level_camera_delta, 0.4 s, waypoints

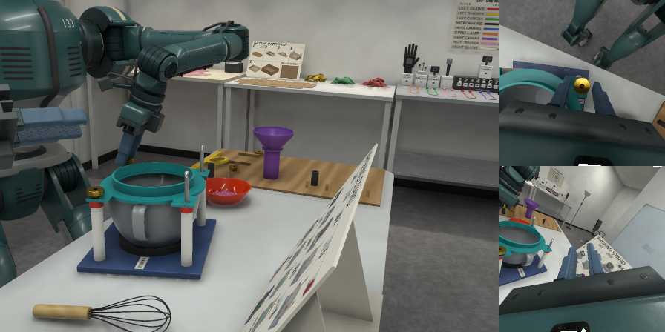R -216 132 579, 79 1 61, 44 -71 -55, 20. L -246 280 946, -34 94 5, 14 0 99, 40. Base. Camera 439, 1 29 96, 100 -4 0

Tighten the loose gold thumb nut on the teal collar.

R500500500 L500503500497497462500
